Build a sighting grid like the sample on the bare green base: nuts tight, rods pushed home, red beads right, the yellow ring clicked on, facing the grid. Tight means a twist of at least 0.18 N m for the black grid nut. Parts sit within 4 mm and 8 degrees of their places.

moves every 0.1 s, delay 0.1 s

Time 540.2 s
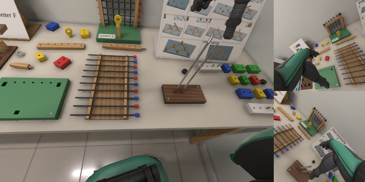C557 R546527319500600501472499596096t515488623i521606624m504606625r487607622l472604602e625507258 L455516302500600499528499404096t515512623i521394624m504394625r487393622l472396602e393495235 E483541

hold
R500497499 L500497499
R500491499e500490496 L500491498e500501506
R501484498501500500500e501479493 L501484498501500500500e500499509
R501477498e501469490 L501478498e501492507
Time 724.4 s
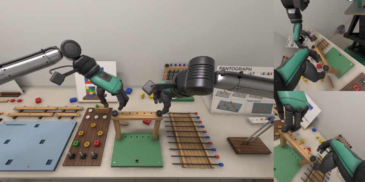C540 R526580326500600501477499597040t515519624i524574625m507574625r490540565l478539560e614540277 L481580325500600500401501517039t515480624i523426625m506426625r490460566l479462558e395542279 E500535

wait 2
Lt500501500i500498500
Lt500508501i499490502m499508497
Lt500519501i496479501m499522480
Lt500527500i493473499m499529460
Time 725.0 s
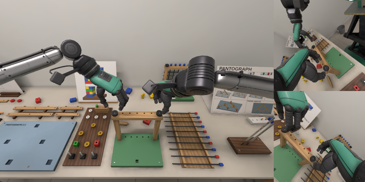C540 R526580326500600501477499597040t515519624i524574625m507574625r490540566l478539560e614540277 L481581325500600500401501517044t515484625i523420627m506430624r490460566l479461559e395542279 E500535

Lt500525498i494478497m500521455
Li498488497m500509473
Li498496498m501501488
Lm501500495
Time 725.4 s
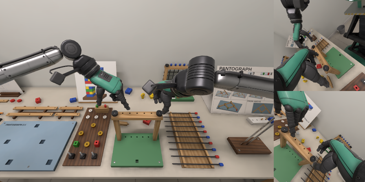C540 R526580326500600501477499597040t515519624i524574625m507574625r490540566l478539560e614540277 L481581325501600500401501517070t515511623i517395624m505456578r490460566l479461559e395542279 E500535

hold
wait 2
Rt500498501i499503501m500498499
Rt500490502i498511502m499487492
Rt500479501i496521501m499472474
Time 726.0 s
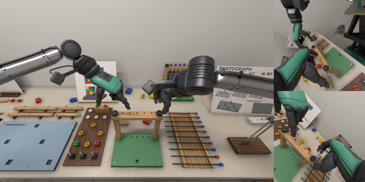C540 R526580326500600501477499597040t515519624i524575625m507574625r490540566l478539560e614540277 L481581325500600500401501517072t515512623i515394623m506456574r490460566l479461559e395542279 E500535

Rt500473498i495526498m499472462
Rt500477497i494520497m501484463
Ri495511497m501497477
Rm501499490
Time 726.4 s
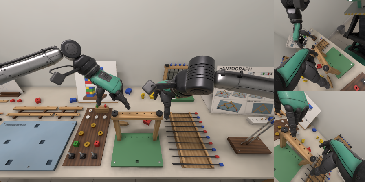C540 R526580326500600501478499597064t515493624i519602625m506544588r490540566l478539560e614540277 L481581325500600500401501517072t515512623i515394623m506456574r490460566l479461559e395542279 E500535

Rt500499500m500499494
hold
Rm500500497
hold
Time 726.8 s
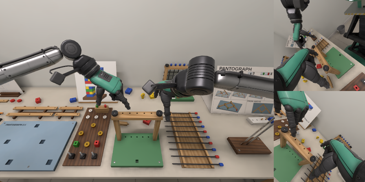C540 R526580326500600501478499597072t515487623i516605624m506543576r490540566l478539560e614540277 L481581325500600500401501517072t515512623i515394623m506456574r490460566l479461559e395542279 E500535

hold
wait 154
Le501509500
Le505523501
Le507529501
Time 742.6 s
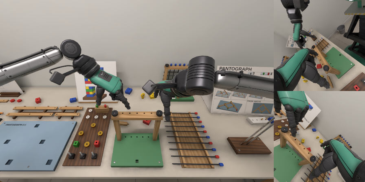C540 R526580326500600501478499597072t515488623i516605624m506544575r490540566l478539560e614540277 L481580325501600500401501517072t515512623i515394623m506456574r490460566l479461559e395543279 E500535

Le508530500
Le510529501
Le512529501
Le515529501
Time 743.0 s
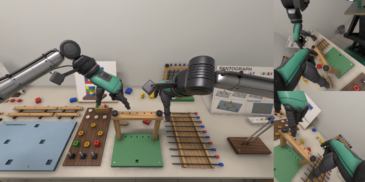C540 R526580326500600501478499597072t515488623i516605624m506544575r490540566l478539560e614539277 L481580325501600500401501517072t515512623i515394623m506456574r490460566l479461559e398555279 E500535

Le517530500
Le519529500
Le514520500
hold
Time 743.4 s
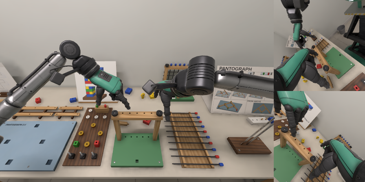C540 R526580326500600501478499597072t515488623i516605624m506544575r490540566l478539560e614540277 L481580325501600500401501517072t515512623i515394623m506456574r490460566l479461559e405567279 E500535

hold
hold
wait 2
Re499507500
R499500500e497519501
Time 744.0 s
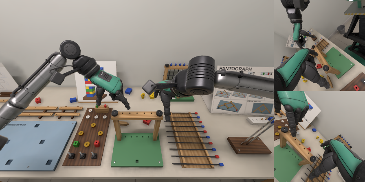C540 R526580326500600501478499597072t515488623i516605624m506544575r490540566l478539560e614540277 L481580325501600500401501517072t515512623i515394623m506456574r490460566l479461559e406569279 E500535

Re495529501
Re494533500
Re492533499
Re490534499
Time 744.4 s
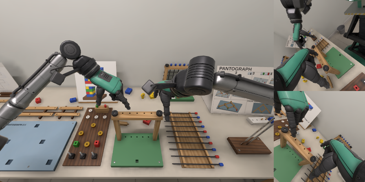C540 R526580326500600501478499597072t515488623i516605624m506544575r490540566l478539560e612550277 L481581325501600500401501517072t515512623i515394623m506456574r490460566l479461559e406569279 E500535

Re487535498
Re485536498
R499499500e482535497
Re479536496
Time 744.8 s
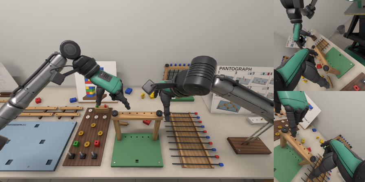C540 R526580326500600501478499597072t515488623i516605624m506544575r490540566l478539560e607564276 L481580325501600500401501517072t515512623i515394623m506456574r490460566l479461559e406569279 E500535

Re476535495
Re478531495
hold
hold
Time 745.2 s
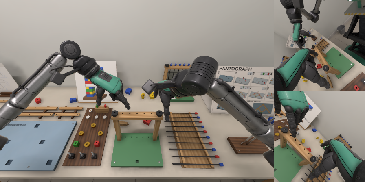C540 R526580326500600501478499597072t515488623i516605624m506544575r490540566l478539560e598578274 L481581325501600500401501517072t515512623i515394623m506456574r490460566l479461559e406569279 E500535

hold
hold
hold
hold
R515499499501501503500t500503501i499494502 L489499502500495500500
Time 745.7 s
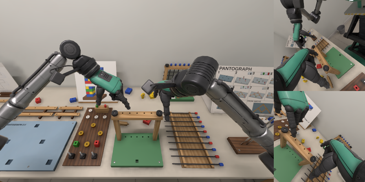C540 R526580326500600501478499598072t515488623i516605624m506544575r490540566l478539560e597579274 L481580325501600500401501517072t515512623i515394623m506456574r490460566l479461559e406569279 E500535

R532500499502502507500t500509502i499487502 L477498505501489499500
R546503497503503510500t500513501i500484501e541501449 L467497507501484498500
R552505495503503511500t500512500e543496438 L463496508501483498500
R551508494503503511500t500510499i500491499e542486433 L463496509501483498500
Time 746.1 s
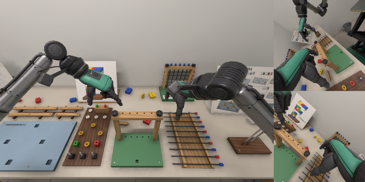C540 R539581326490599504481494598054t515498625i515591626m506544575r490540566l478539560e607579263 L471580328502600501400502501072t515512623i515394623m506456574r490460566l479461559e400568274 E500535

R545510493503503510500t500510500i500489500 L466496508501484498500
R541513491503503509500t500513500i500487500e511503437 L466497508501484499500
R542518488502503509500t500513500i500488500e487527436 L464497509501483499500
R544525485502503509500t500511500i500488500e474533434 L462497510501482498500
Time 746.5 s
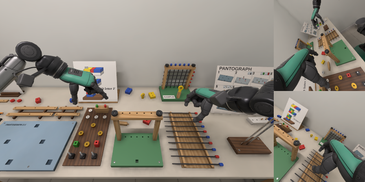C540 R557585323476597509486487598034t515511624i515578625m506544575r490540566l478539560e620575236 L457578331504600503403505478072t515512623i515394623m506456574r490460566l479461559e391566265 E500535

R545531481502504508500t500509500i500488500 L461496510501482498500
R543536478502504508500t500509500i500493500 L459496509501481498500
R538539476502503507500t500509500i500495500 L459496510501480498500
R534541474502502506500t500500499 L459497510501480498500
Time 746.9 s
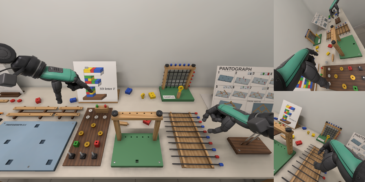C540 R574598315465593514492482598017t515523624i515566625m506544575r490540566l478539560e608586210 L441577336506600506412508453072t515512623i515394623m506456574r490460566l479461559e384562255 E500535

R532542474501502506500t500505499i501491498m500500498r500500499l501500499 L459497510501481499500
R531542474501502506500t500502500i500499500m500500499r499500500l501500500 L458496510501481499500
R530542475502502506500 L459496510501480498500
R530542475502502506500t500503501m500500501r500500501 L459496510501480498500
